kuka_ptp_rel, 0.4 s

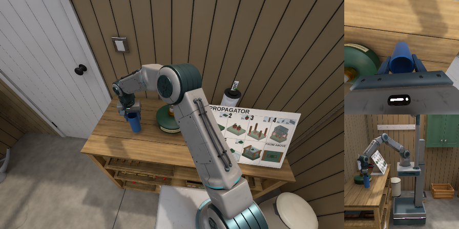R joints -31 48 21 79 -20 56 48, 496 425 929, 1 0 -100, -16 99 0, 57. Torso joints 543. Base. Head 6 49. Camera 1 159 1552, 66 6 -75, 10 -100 0

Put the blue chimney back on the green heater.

PTP_REL {A1 8.68, A2 -6.36, A3 2.75, A4 2.10, A5 0.95, A6 4.50, A7 -6.67}
GRIP(46.4)
